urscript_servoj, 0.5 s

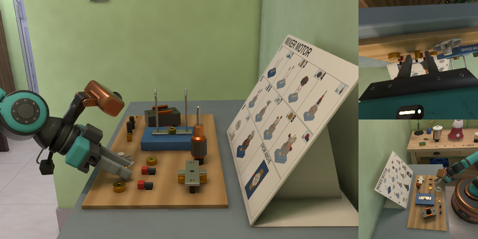R joints -18 -17 132 -30 13 34, 606 147 29, 79 13 -60, -16 99 0, 33. Camera 691 -532 379, 5 94 -34, 100 -6 -3
servoj([-0.3094, -0.2916, 2.3114, -0.5277, 0.2344, 0.6012])
rq_move(177)

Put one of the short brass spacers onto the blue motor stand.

servoj([-0.3079, -0.2909, 2.3147, -0.5451, 0.2219, 0.6209])
rq_move(254)
